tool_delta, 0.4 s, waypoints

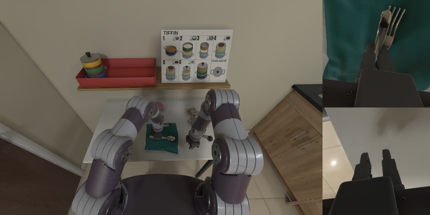R 200 775 350, 0 100 0, 0 0 100, 22. L -21 800 424, 0 100 -1, 0 1 100, 9. Base. Head 0 48. Camera 833, 0 74 67, 100 0 0

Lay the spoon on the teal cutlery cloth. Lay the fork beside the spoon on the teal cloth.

R502500500500500500500 L502501500500500500491 B500500500
